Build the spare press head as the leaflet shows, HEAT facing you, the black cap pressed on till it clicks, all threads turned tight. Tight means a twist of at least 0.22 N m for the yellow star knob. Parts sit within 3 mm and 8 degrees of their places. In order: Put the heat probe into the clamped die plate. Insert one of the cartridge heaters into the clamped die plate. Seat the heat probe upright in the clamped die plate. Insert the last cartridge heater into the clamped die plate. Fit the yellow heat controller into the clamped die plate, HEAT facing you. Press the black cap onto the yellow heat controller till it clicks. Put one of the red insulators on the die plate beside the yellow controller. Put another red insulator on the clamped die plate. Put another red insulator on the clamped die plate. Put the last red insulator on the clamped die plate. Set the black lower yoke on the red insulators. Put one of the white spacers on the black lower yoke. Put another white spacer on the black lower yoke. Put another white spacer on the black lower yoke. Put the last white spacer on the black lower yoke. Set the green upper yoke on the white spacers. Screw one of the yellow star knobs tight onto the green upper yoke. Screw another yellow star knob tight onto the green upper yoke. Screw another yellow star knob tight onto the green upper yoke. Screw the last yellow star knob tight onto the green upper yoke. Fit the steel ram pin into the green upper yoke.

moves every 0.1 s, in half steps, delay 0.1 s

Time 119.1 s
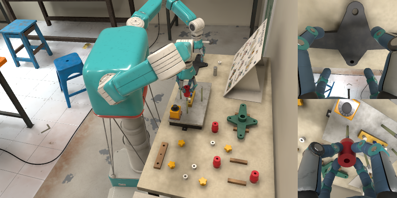C541 R521693487500600500559500581025t500482623i517500623m500520623r479500623e500611422 L548729605500600500550500414095t500554623i554500623m500446623r446500623e503648655

hold
hold
R499504502499500504500
R499512502500500507500
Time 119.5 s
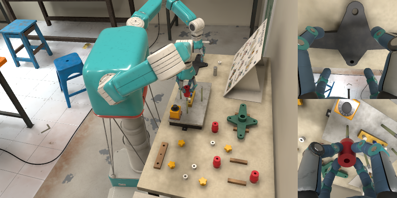C541 R520693487501600500559500581025t500482623i517500623m500520623r479500623e500611422 L548729605500600500550500414095t500554623i554500623m500446623r446500623e503648655

R497514500
R497512500
R497510500499500502500
R497508500
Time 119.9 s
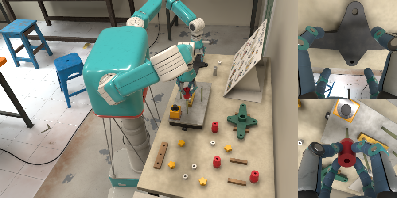C541 R520696487497600500559502581025t500482623i517500623m500520623r479500623e502613423 L548729605500600500550500414095t500554623i554500623m500446623r446500623e503648655

R497506500
R498506499
R500506500
R502504501
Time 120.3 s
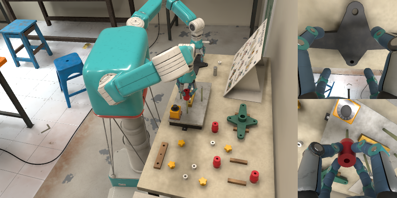C541 R520698487497600499559503581025t500482623i517500623m500520623r479500623e503615423 L548729605500600500550500414095t500554623i554500623m500446623r446500623e503648655

hold
hold
hold
R499508502
R497520500501500498500
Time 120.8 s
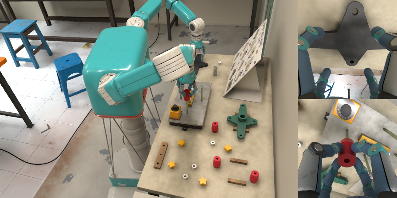C541 R521699487497600499559502581025t500482623i517500623m500520623r479500623e504615423 L548729605500600500550500414095t500554623i554500623m500446623r446500623e503648655

R496536499501500496500e510508507
R494546498500500493500e512510511
R494554501e519518515
R494558501501500498500e523526515
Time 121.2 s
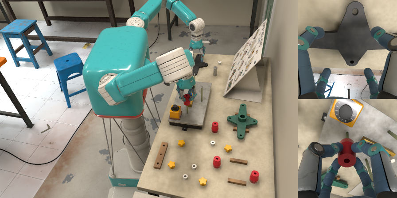C541 R520708487500600500559500581025t500482623i517500623m500520623r479500623e506617425 L548729605500600500550500414095t500554623i554500623m500446623r446500623e503648655

R497560500e525530517
R497560500e525532517
R497542500
R497520500t500512495m499482492r518501491
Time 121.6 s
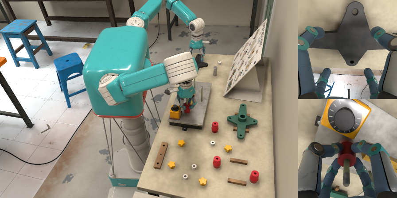C541 R520721487500600500559500581025t500482623i517500623m500520623r479500623e511623428 L548729605500600500550500414095t500554623i554500623m500446623r446500623e503648655

Rm499482492
Ri483501492m499482492r518501491
Ri483501492m499482492r518501491
Rm499482491
Rt500509496i487501494m499486494r514501494
Rt500503499i495500498m500495498r505500498
Rt500499500i501500500m500501500r499500500
R497494500t500498500i502500500m500502500r498500500
R499492502t500497500i503500500m500503500r497500500
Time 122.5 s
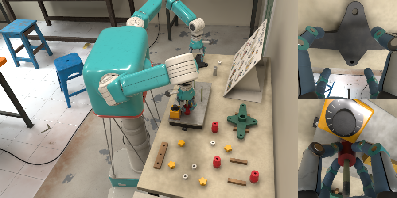C541 R520722487500600500559500581028t500480623i519500623m500522623r477500623e512625429 L548729605500600500550500414095t500554623i554500623m500446623r446500623e503648655

R499492502t500496500i504500500m500504500r497500500
R500486500t500490500i511500500m500509500r490500500
R498466499500504500500m500507500r492500500
R498442499500512500500r496500500
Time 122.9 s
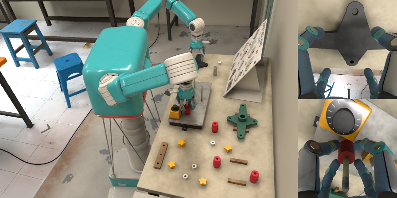C541 R520720487500600500559500580041t500473623i525500623m500527623r471500623e512624429 L548729605500600500550500414095t500554623i554500623m500446623r446500623e503648655

R500412500500526500500
R502396497500540500500i502500500e453442482
R513412490500542500500
R526446479500536500500
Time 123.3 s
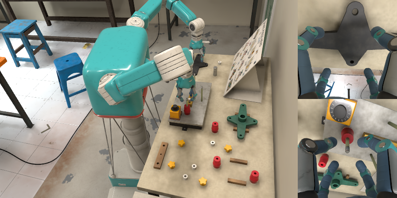C541 R521702486500600500575499566048t500469623i530500623m500530623r469500623e504615425 L548729605500600500550500414095t500554623i554500623m500446623r446500623e503648655

R546494462500538500500
R563536450500544500500
R572562445499548502500
R576572443497550500500e525542494
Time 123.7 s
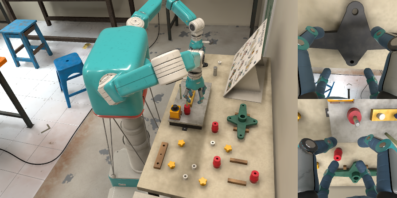C541 R532703478500600501592500540048t500469623i531500623m500530623r469500623e502615420 L548729605500600500550500414095t500554623i554500623m500446623r446500623e503648655

R575574444498552499500e525542497
R571568446500550497500e525544497
R556554457500540500500e521540499
R536536469500526500500
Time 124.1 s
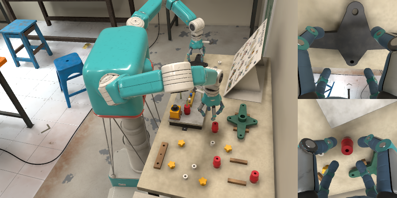C541 R548719466500600500600500504048t500469623i531500623m500531623r469500623e508625419 L548729605500600500550500414095t500554623i554500623m500446623r446500623e503648655

R518516486498514499500
hold
hold
hold
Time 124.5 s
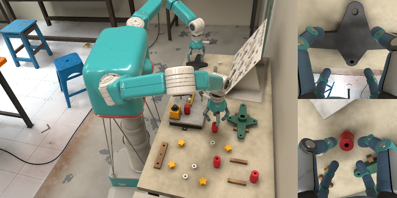C541 R551723463500600499600500495048t500469623i531500623m500531623r469500623e510629419 L548729605500600500550500414095t500554623i554500623m500446623r446500623e503648655

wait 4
R497508500t500505500i495500500m500495500r505500500
R497520500
R497530500t500505500i495500500m500495500r505500500
R497532500503500500500t500505500i494500500m500495500r505500500
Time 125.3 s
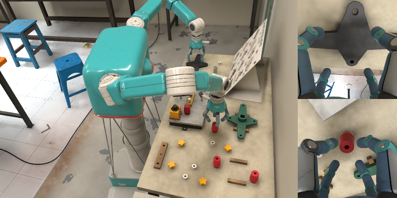C541 R551725463500600499600500495042t500473623i528500623m500528623r472500623e510630419 L548729605500600500550500414095t500554623i554500623m500446623r446500623e503648655

R497530500t500505500i494500500m500495500r505500500
R497522500500500500500t500505500i494500500m500495500r505500500
R499514502t500505500i494500500m500495500r505500500
R499506502t500505500i494500500m500495500r505500500
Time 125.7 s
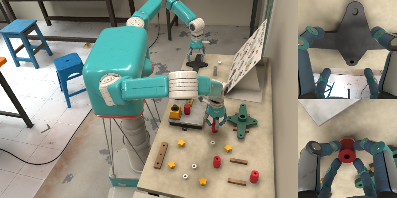C541 R551731463500600500600500495031t500478623i522500623m500522623r477500623e512634419 L548729605500600500550500414095t500554623i554500623m500446623r446500623e503648655

R498502499t500501500i497500500m500499500r501500500
Rt500505498i493500497m500492497r507500497
Rt500510495i486500493m500485493r514500493
Rt500513493i481500489m500481490r519500490
Ri482500490r518500491
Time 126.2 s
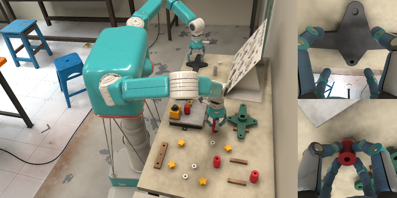C541 R551732463500600500600500495026t500481623i519500623m500520623r479500623e513635420 L548729605500600500550500414095t500554623i554500623m500446623r446500623e503648655

hold
Ri483500491
hold
hold
R498500499
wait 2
R498486499500504500500
R499466502500512500500
R496438512500530500500e485458506
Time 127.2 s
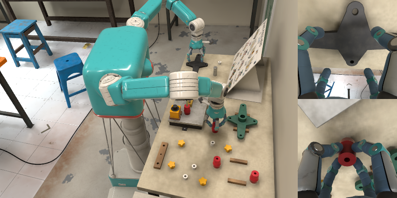C541 R551732463500600500600500494025t500481623i518500623m500520623r480500623e512634419 L548729605500600500550500414095t500554623i554500623m500446623r446500623e503648655

R493416525500548500500e482442517
R489408544498560499500
R487410560500566500500
R481420574500568500500
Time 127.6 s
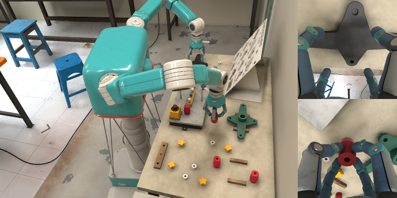C541 R550716468500600500593500463025t500481623i518500623m500520623r480500623e509623423 L548729605500600500550500414095t500554623i554500623m500446623r446500623e503648655

R480428583500570500500e487444563
R478434589500570500500e487448576
R478440591498570499500
R478446591498568499500
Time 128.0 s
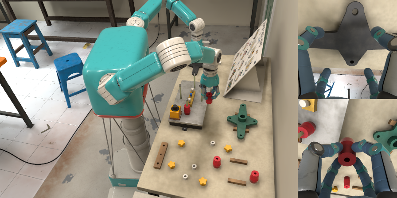C541 R546701486500600500563500423025t500481623i518500623m500520623r480500623e506612436 L548729605500600500550500414095t500554623i554500623m500446623r446500623e503648655

R479452587501564498500
R483470568501550498500
R488488546500534500500
R495498524500518500500
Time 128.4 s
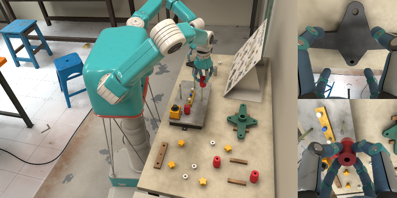C541 R542692503501600500523500403025t500481623i518500623m500520623r480500623e503605451 L548729605500600500550500414095t500554623i554500623m500446623r446500623e503648655

hold
hold
hold
R498506499504498498500
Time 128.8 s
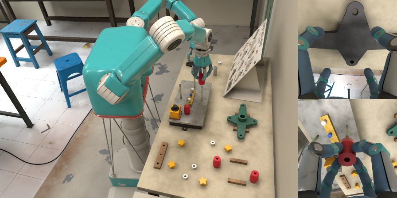C541 R541692506501600500515500401025t500481623i518500623m500520623r480500623e503605454 L548729605500600500550500414095t500554623i554500623m500446623r446500623e503648655

R498512499505498496500
R497514498504500498500e500500500
R498512499
R499510502501500498500
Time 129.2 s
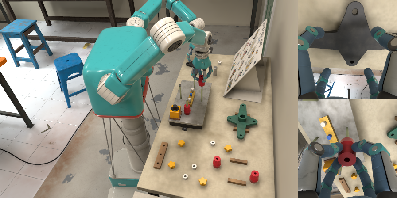C541 R541695506502600502516502401025t500481623i518500623m500520623r480500623e503605453 L548729605500600500550500414095t500554623i554500623m500446623r446500623e503648655

R498508499
R498506499
R497506500
R497506500
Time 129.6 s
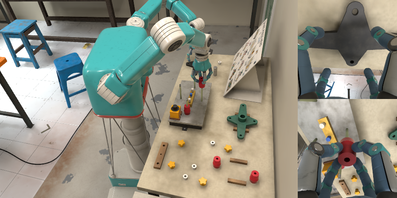C541 R541697506503600503516503401025t500481623i518500623m500520623r480500623e504606453 L548729605500600500550500414095t500554623i554500623m500446623r446500623e503648655

R497504498
hold
hold
hold
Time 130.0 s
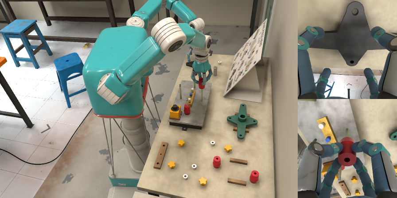C541 R541699506503600503516503401025t500481623i518500623m500520623r480500623e504606454 L548729605500600500550500414095t500554623i554500623m500446623r446500623e503648655

R498508499
R497520500
R500536503498500503500
R502548504494500505500
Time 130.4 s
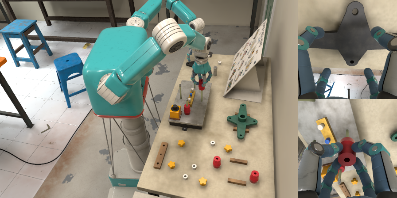C541 R541702506503600503516503401025t500481623i518500623m500520623r480500623e505607454 L548729605500600500550500414095t500554623i554500623m500446623r446500623e503648655

R500556503
R499558502
R497560500
R497558500e517530523
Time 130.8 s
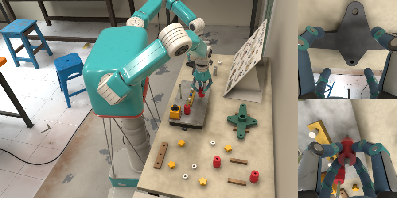C541 R541714506501600500516500401025t500481623i518500623m500520623r480500623e510614458 L548729605500600500550500414095t500554623i554500623m500446623r446500623e503648655

R499540502e511520518
R499518502m499482491e504510511
R498506499m499482491
Rm499482491
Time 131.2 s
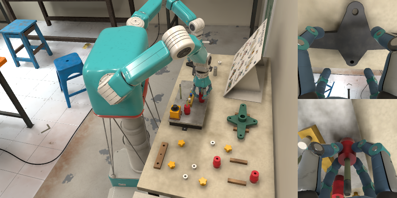C541 R542722507501600500516500401025t500481623i518500623m500520623r480500622e512619462 L548729605500600500550500414095t500554623i554500623m500446623r446500623e503648655

Rm499482492
Rm499482492
Rt500509496i487500494m499486494r513500494
R497498500t500503499i495500498m500495498r505500498
R497496500t500499500i501500500m500501500r499500500
Rt500498500i502500500m500502500r498500500
R500494500t500497500i503500500m500503500r497500500
R500492500t500496500i504500500m500504500r496500500
R499486502t500491500i510500500m500508500r491500500
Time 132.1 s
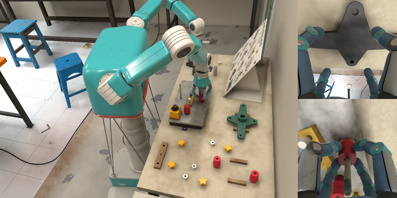C541 R541722506501600500516500401030t500479623i521500623m500522623r477500623e512618462 L548729605500600500550500414095t500554623i554500623m500446623r446500623e503648655

R497466500500498500500r493500500
R498438499500496500500
R500406497500490500500i503500500m500503500
R499388492500486500500
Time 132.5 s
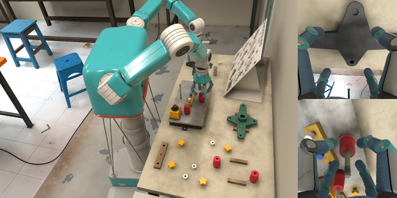C541 R542715506501600500517500401046t500470623i530500623m500529623r470500623e510615459 L548729605500600500550500414095t500554623i554500623m500446623r446500623e503648655

R499404472500484500500
R500438447500486500500e474470445
R501482416499484502500
R501516390499482502500
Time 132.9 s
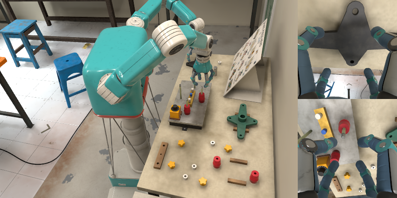C541 R542696500501600501527500404048t500470623i530500623m500530623r470500623e504606449 L548729605500600500550500414095t500554623i554500623m500446623r446500623e503648655

R501534377500482500500
R500538374500482500500e486518409
R499540376500482500500e483522414
R501540377500480500500e481540400
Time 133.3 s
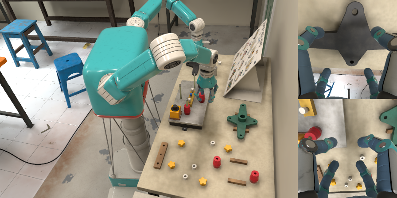C541 R542702475500600500540500408048t500470623i530500623m500531623r470500623e501609429 L548729605500600500550500414095t500554623i554500623m500446623r446500623e503648655

R502540376500480500500e478560387
R501540373500482500500e470560397
R501540373498482499500e462560408
R502538376498482499500e459556421
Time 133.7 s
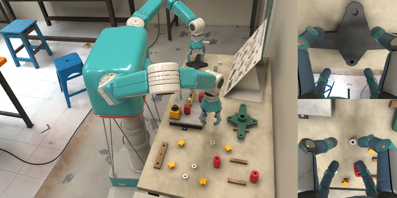C541 R543711448500600501553501415048t500470623i530500623m500531623r470500623e496619407 L548729605500600500550500414095t500554623i554500623m500446623r446500623e503648655

R501538377499482502500
R500536384499482502500
R500528407498484499500
R500518437498490499500
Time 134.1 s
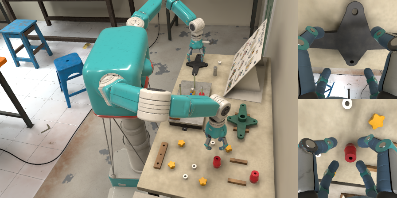C541 R543720422500600500564501423048t500470623i530500623m500531623r470500623e487630393 L548729605500600500550500414095t500554623i554500623m500446623r446500623e503648655

R499508469500496500500
hold
hold
hold
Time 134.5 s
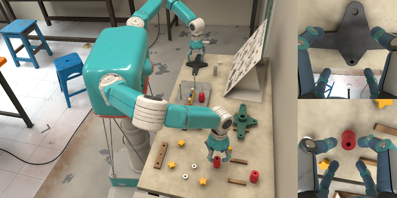C541 R543723413500600500567500426048t500470623i530500623m500531623r470500623e485632390 L548729605500600500550500414095t500554623i554500623m500446623r446500623e503648655

hold
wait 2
R500496503
hold
hold
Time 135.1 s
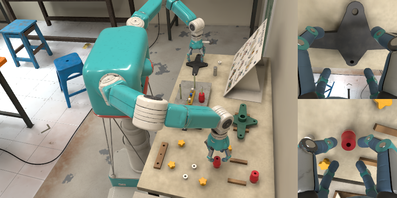C541 R543723414500600500567500426048t500470623i530500623m500531623r470500623e485632390 L548729605500600500550500414095t500554623i554500623m500446623r446500623e503648655

R498498499
R498500499t500504500i496500500m500496500r504500500
R500510500t500505500i495500500m500495500
R502520504i495500500m500495500r504500500
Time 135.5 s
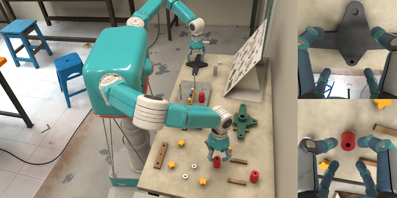C541 R544724414500600500567500426043t500472623i528500623m500528623r472500623e485633390 L548729605500600500550500414095t500554623i554500623m500446623r446500623e503648655

R502528504t500505500i495500500m500495500r504500500
R500530503t500505500i495500500m500495500r504500500e511524498
R500528500i495500500m500495500r504500500
R498522499t500505500i495500500m500495500r504500500
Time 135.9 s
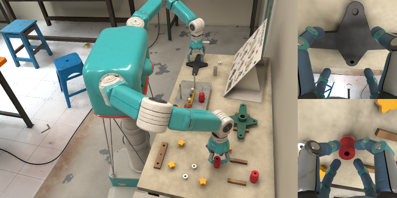C541 R544730415500600500567500426033t500477623i523500623m500524623r475500623e487636390 L548729605500600500550500414095t500554623i554500623m500446623r446500623e503648655

R499514502t500505500i495500500m500495500r504500500
R497508500t500503500i495500500m500497500r504500500
Rt500501500i499500500m500498499r501500500
Rt500505498i493500497m500491496r507500497
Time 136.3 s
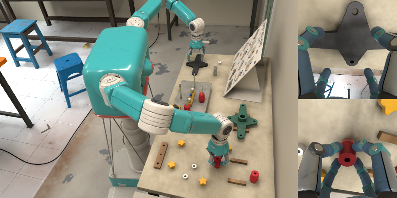C541 R544732415500600500567500426028t500480624i520500624m500521624r478500623e489638390 L548729605500600500550500414095t500554623i554500623m500446623r446500623e503648655

Rt500510495i486500493m500484493r514500494
Rt500513493i481500490m500480490r518500491
Ri482500491r517500492
Rt500512494i483500491
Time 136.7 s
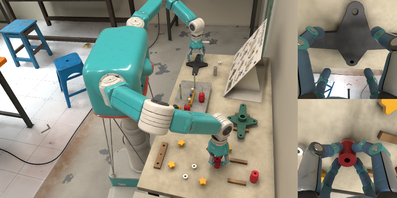C541 R544733414500600500567500426025t500481623i518500623m500520623r480500622e489638390 L548729605500600500550500414095t500554623i554500623m500446623r446500623e503648655

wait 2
R499484504500498500500
R499468514500494500500
R500454546500486500500
R501448578500478500500
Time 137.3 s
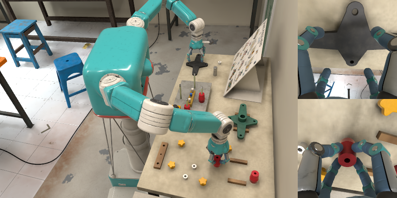C541 R544730416500600500569500427025t500481623i518500623m500520623r480500622e488637390 L548729605500600500550500414095t500554623i554500623m500446623r446500623e503648655

R501446604500472500500
R500448616500468500500e536466545
R497450619500468500500
R493450621501468498500
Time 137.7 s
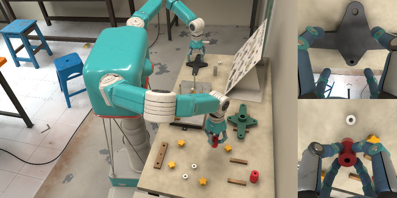C541 R544718439500600500583500444025t500481623i518500623m500520623r480500622e496629400 L548729605500600500550500414095t500554623i554500623m500446623r446500623e503648655

R486452620501468498500
R477452619500468500500e534470564
R470452615500468500500e529466565
R463452615500468500500e525468567
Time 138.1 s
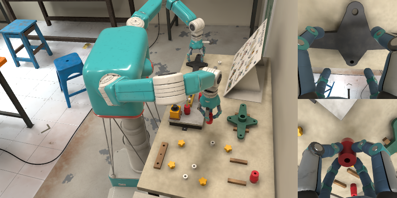C541 R542710462500600500593500463025t500481623i518500623m500520623r480500622e501625409 L548729605500600500550500414095t500554623i554500623m500446623r446500623e503648655

R454454613500468500500e522470567
R446456610500468500500e518472569
R442456606501470498500e512472570
R438456604503470500500e508472572
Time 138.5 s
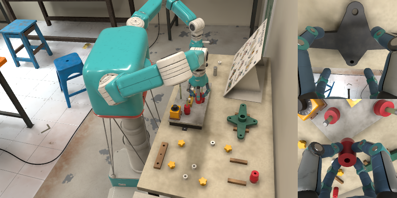C541 R532700486500600499599500486025t500481623i518500623m500520623r480500622e506618424 L548729605500600500550500414095t500554623i554500623m500446623r446500623e503648655

R437460603502468501500
R439468597500470500500
R452484576500478500500
R468496551500484500500
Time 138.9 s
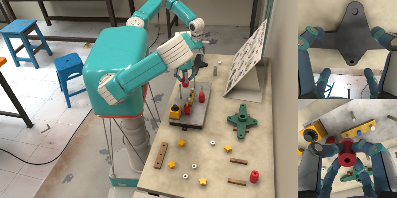C541 R519693508500600500600500509025t500481623i518500623m500520623r480500622e508613441 L548729605500600500550500414095t500554623i554500623m500446623r446500623e503648655

R483500525
hold
hold
hold
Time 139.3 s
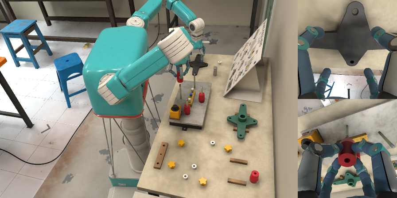C541 R515693515500600500599500516025t500481623i518500623m500520623r480500622e509613447 L548729605500600500550500414095t500554623i554500623m500446623r446500623e503648655

hold
hold
R500498497
hold
hold
